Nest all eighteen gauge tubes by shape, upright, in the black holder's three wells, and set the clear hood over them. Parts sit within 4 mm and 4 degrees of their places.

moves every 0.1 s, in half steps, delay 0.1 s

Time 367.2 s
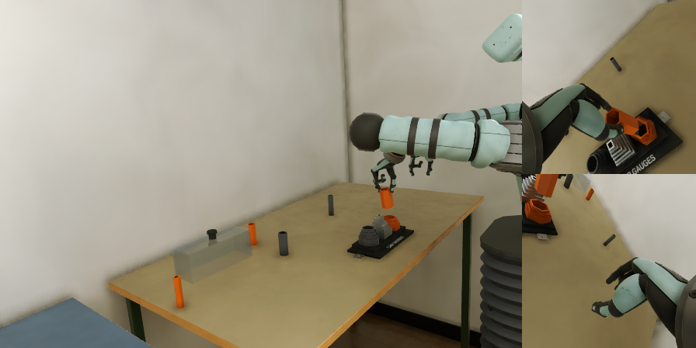C511 R644586626500600500403500526026t512513604i513566606m506537562e740537617 L595584571513599504574493433017t512481604i513441605m505462553e563527492

L503514499
L501512498
L499510497
hold
hold
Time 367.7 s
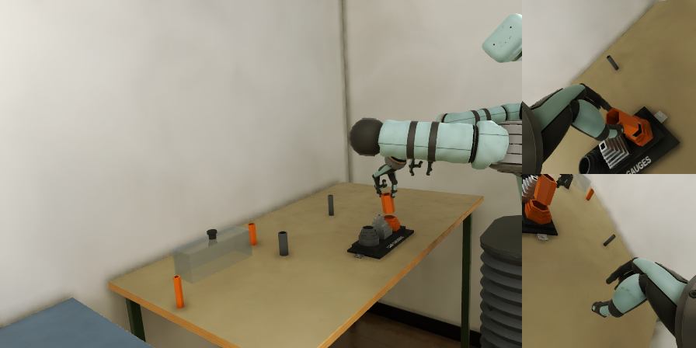C511 R644586626500600500403500526026t512513604i513566606m506537562e740537617 L596589572514599504574493433017t512481604i513441605m505462553e564530494

hold
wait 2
R498496495 L498498495
L496500494
hold
hold
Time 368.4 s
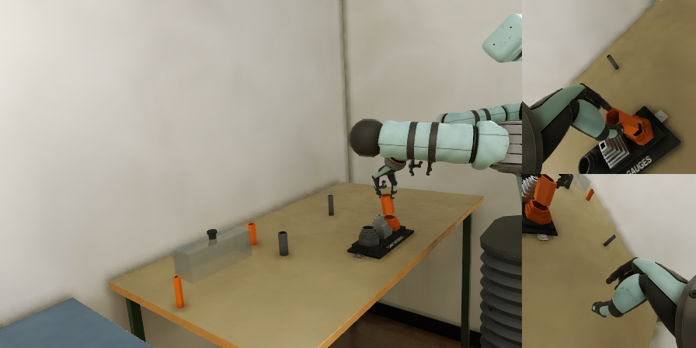C511 R643586626500600500403500526026t512513604i513566606m506537562e740537617 L595589571514599504574493433017t512481604i513441605m505462553e563531493

hold
L504504497
L506510496503500499500
L504508497
L502502496
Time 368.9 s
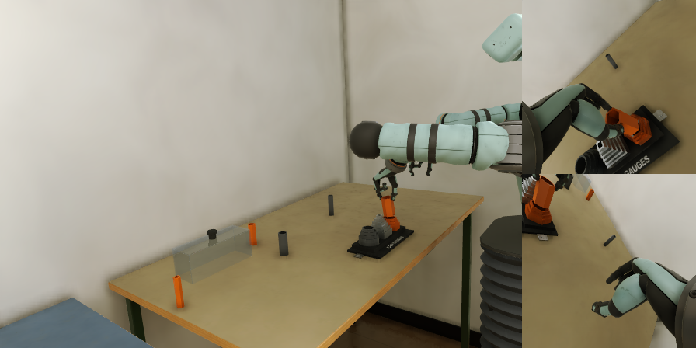C511 R643586626500600500403500526026t512513604i513566606m506537562e740537617 L596591571514599505573493433017t512481604i513441605m505462553e563532493

L500502496
L499502497
L497502496
L497502496499500502500
L507502499495500515500
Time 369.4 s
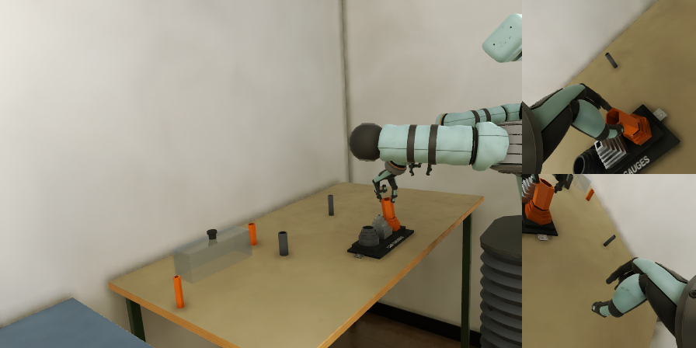C511 R643586626500600500403500526026t512513604i513566606m506537562e740537617 L595593571514599505573493433017t512481604i513441605m505462553e563533493

L519502502492500527500
R501498498 L516500503495500520500
hold
hold
hold
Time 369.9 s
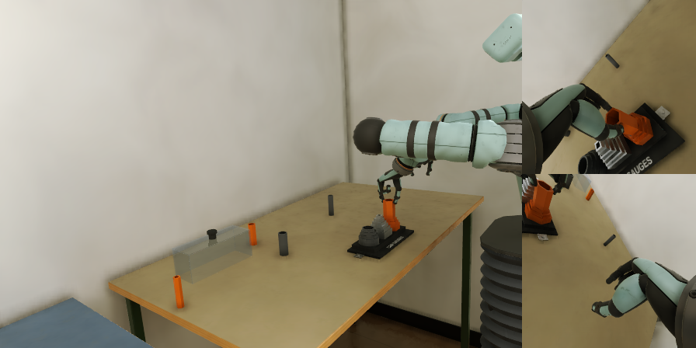C511 R643587626500600500403500526026t512513604i513566606m506537562e740537617 L597594572500600501574500433017t512481604i513441605m505462553e567531500

hold
L501508498
L503520499
L504530497
L502534496
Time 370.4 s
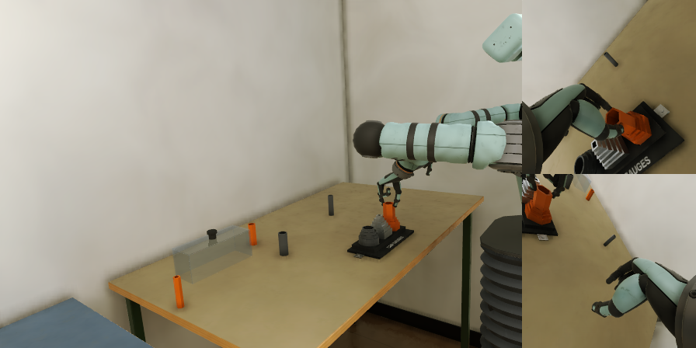C511 R643587626500600500403500526026t512513604i513566606m506537562e740537617 L597597572500600501574500433017t512481604i513441605m505462553e567533500

L501530498
L501524498499498502500
L502518496
L502510496
L501502498
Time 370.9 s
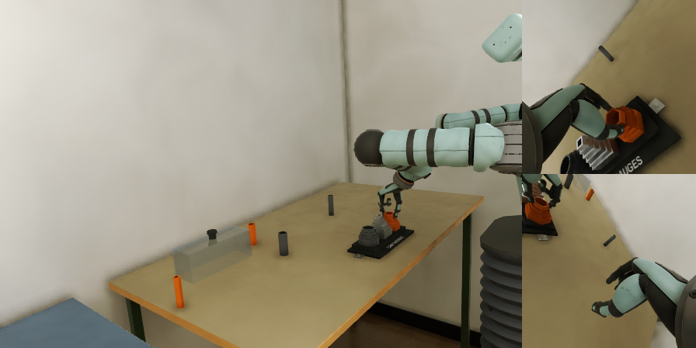C511 R643587626500600500403500526026t512513604i513566606m506537562e740537617 L598605572500600500574500433017t512481604i513441605m505462553e568538502

hold
hold
L499498497t499492498i501508498
L499500497t500497500i501503500
Lt500501500i500499500
L502496496t501501500i500498500
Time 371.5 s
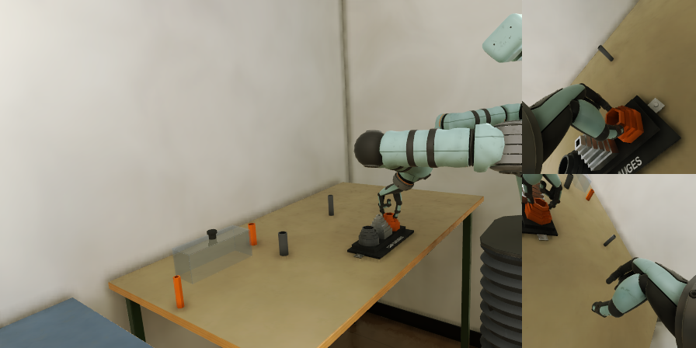C511 R643586626500600500403500526026t512513604i513566606m506537562e740537617 L598605572500600500574501433017t512482604i513441605m505462553e568539502

L501482498t501501500i500498500
L499466497t500502500i500497500
L495460491t500505500i500495500m500500501
L486460482500502500500t500504500m500501505
L465456466500504500500m500500505
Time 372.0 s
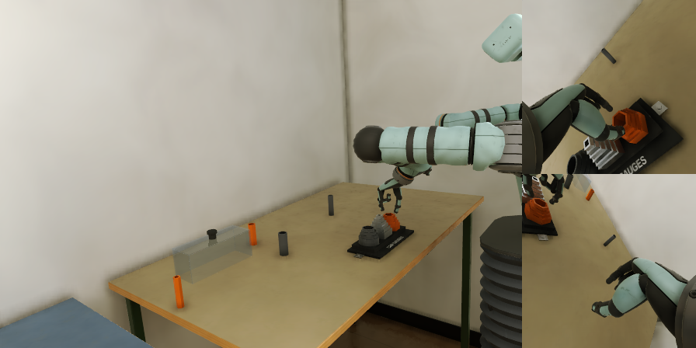C511 R643587626500600500403500526026t512513604i513566606m506537562e740537617 L597600571500600500574501433022t512484605i513437606m505462553e567535501

L445452448500504500500m500500505
L433458435500506500500m500500505
L430468429500508500500
L431476425498508499500m500501503
L432480424498506499500m500500502
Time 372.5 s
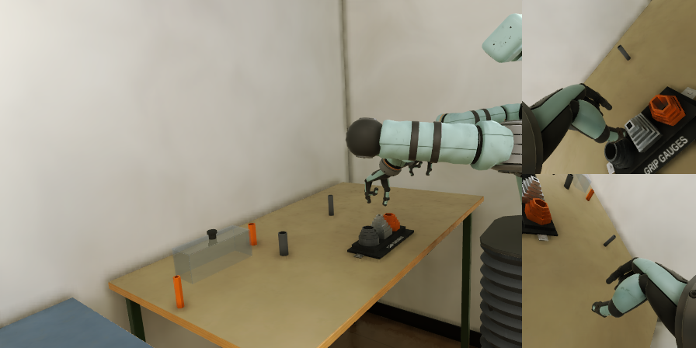C511 R643586626500600500403500525026t512513604i513566606m506537562e740537617 L582589557500600501571501429026t512487604i513434606m505463561e558529479

L432486424500508500500
L433490422500508500500
L434494420497508501500e511488397
L436496419497508501500e519484398
L436498419500508500500e527486405
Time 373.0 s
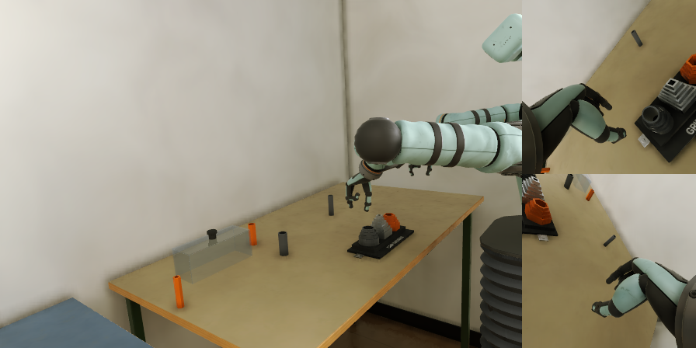C511 R643586625500600500403500525026t512513604i513566606m506537562e740537617 L563586536500600501565501424026t512487604i513434606m505463562e558526447

L439498418500508500500
L440496416498508499500
L441498415498506499500
L443498415500506500500
L446498417500508500500
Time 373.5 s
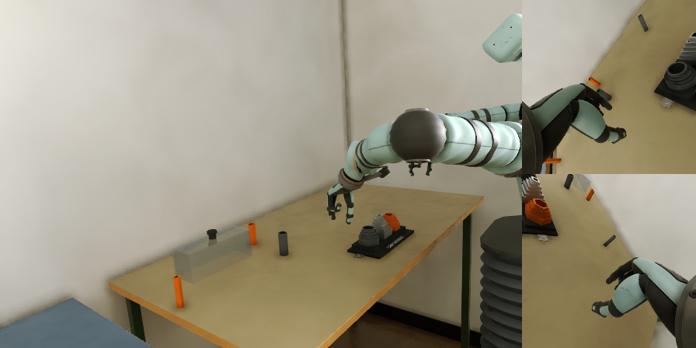C511 R643586625500600500403500525026t512513604i513566606m506537562e740537617 L546586513500600500559500419026t512487604i513434606m505463562e568521422

L455496428499506502500
L467496444499504502500
L483498470
hold
hold
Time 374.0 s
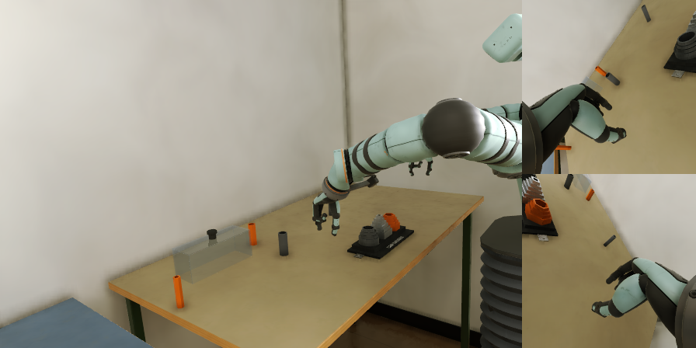C511 R643586625500600500403500526026t512513604i513566606m506537562e740537617 L535586496500600501555501417026t512487604i513434606m505463562e576518412

L503496499
hold
B505507500
B514518500
B523529500
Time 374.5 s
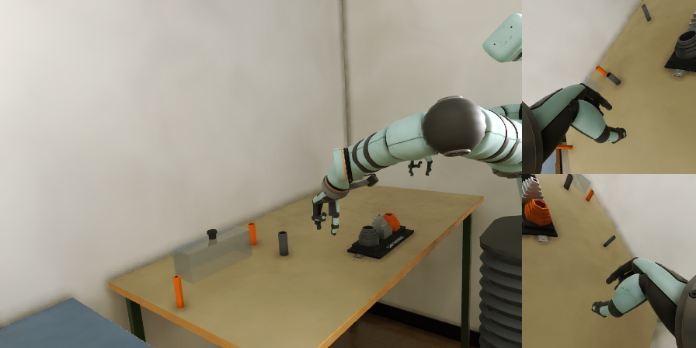C511 R642586625499600500403499526026t512513604i513566606m506537562e738537617 L534585496499600500555501417026t512487604i513434606m505463562e575518412

B529538501
B532542501
B533542501
R509494500500500500500 B529538500
R509496500 B522529500
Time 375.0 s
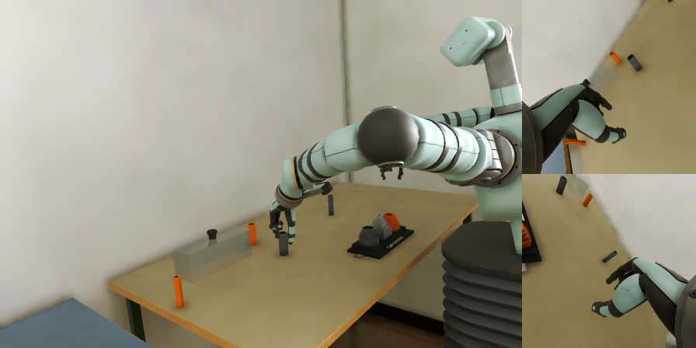C511 R612586620500600500403500525026t512513604i513566606m506537562e712537613 L505587490500600500555500417026t512487604i513434606m505463562e550518407

B514518501
hold
hold
hold
hold
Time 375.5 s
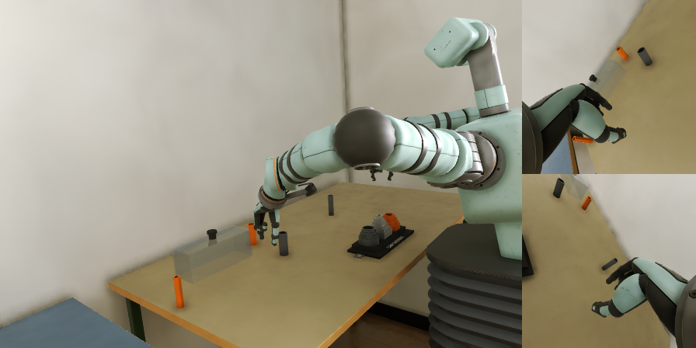C511 R606586618500600500403500525026t512513604i513566606m506537562e702537610 L499586488499600500555501417026t512487604i513434606m505463562e540518404

hold
R496498498
hold
hold
hold
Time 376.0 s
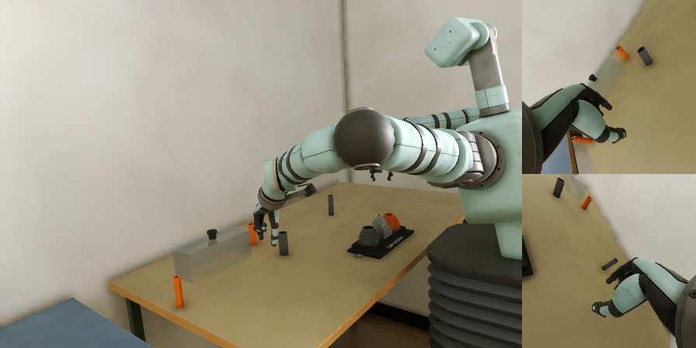C511 R605586618500600500403500525026t512513604i513566606m506537562e702537611 L498586488500600500555500417026t512487604i513434606m505463562e540518405

hold
R484498488500498500500
R464498472
R450498461500496500500
R438496453500494500500
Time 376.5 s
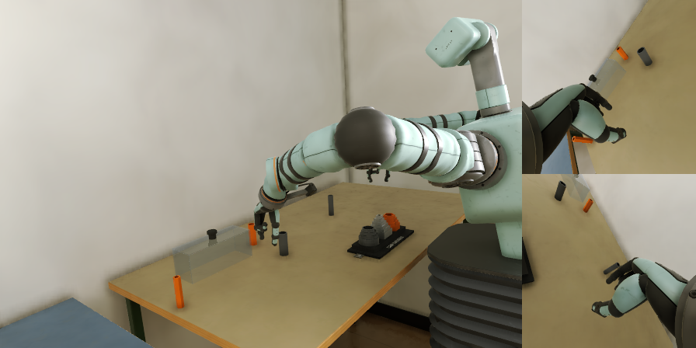C511 R600587614500600500403500524026t512513604i513566606m506537562e698540612 L498586488500600500555500417026t512487604i513434606m505463562e540518405

R428496446500494500500
R420496440502494501500
R416496438499494502500
R417496437499492502500
R419496437502492501500
